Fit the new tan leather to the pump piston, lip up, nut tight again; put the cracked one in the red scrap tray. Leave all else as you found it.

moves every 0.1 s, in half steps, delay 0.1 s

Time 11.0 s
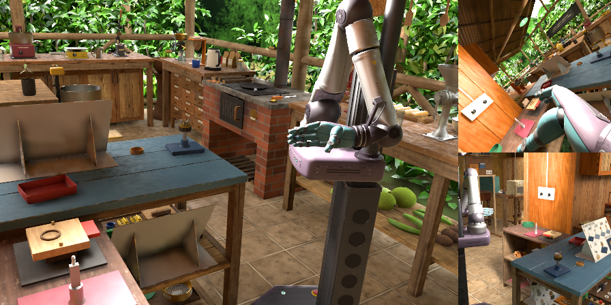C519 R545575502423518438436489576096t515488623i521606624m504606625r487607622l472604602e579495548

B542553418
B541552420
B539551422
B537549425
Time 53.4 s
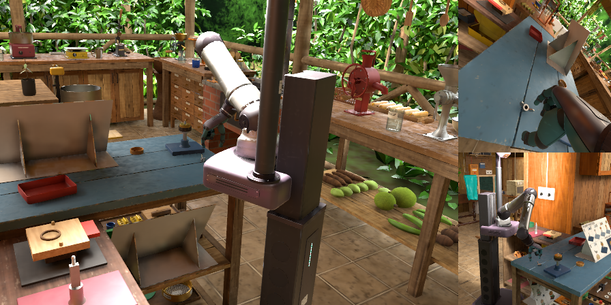C519 R486630663499600505405500469040t515509624i515585625m506543574r490540566l478539560e483524608

R432420555524502508500e491468464
R425422561527502509500e488474468
R423426560527502509500e488480472
R425430561524502508500e491486478
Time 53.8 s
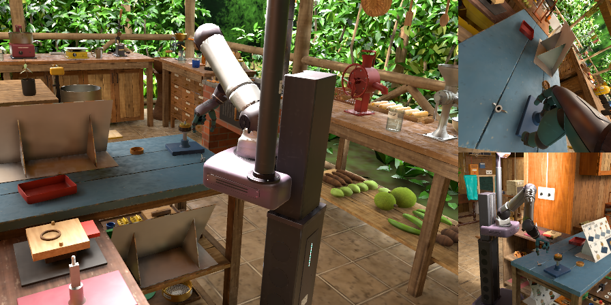C519 R473616674494598520405500470040t515509624i515585625m506543574r490540566l478539560e482519602

R430440556523502506500e492494484
R435456553522502507500e489502492
R441474546519502506500
R457502535514502506500
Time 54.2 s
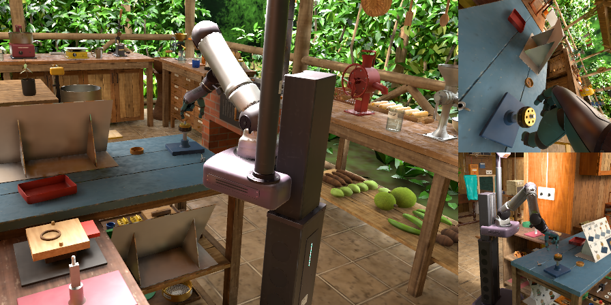C519 R461606684491594532404501471040t515509624i515585625m506543574r490540566l478539560e480518600

R473522523511502503500
R489524510
hold
hold
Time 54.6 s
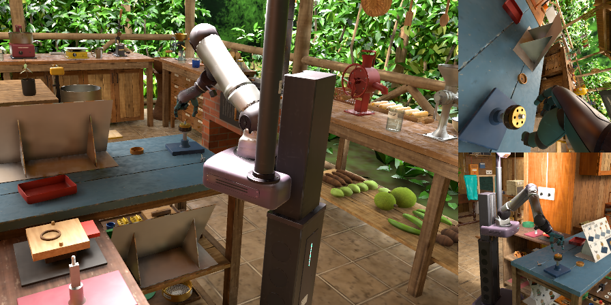C519 R456609688489592538404500472040t515509624i515585625m506543574r490540566l478539560e479520602

hold
hold
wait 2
R501514497
R501530497
